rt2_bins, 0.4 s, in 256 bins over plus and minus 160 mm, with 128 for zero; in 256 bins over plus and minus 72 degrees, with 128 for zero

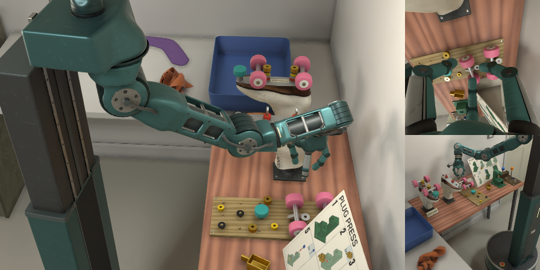R 498 294 173, 0 -1 -100, 82 -57 1, 43, tips 0 -42 153, 20 12 152, -20 12 153. Base. Camera 466 -884 1261, -18 75 -64, 98 22 -2

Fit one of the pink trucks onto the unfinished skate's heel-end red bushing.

0 136 105 92 127 121 174 181 128 128 128 128 128 128 128 128 128 128 128 128
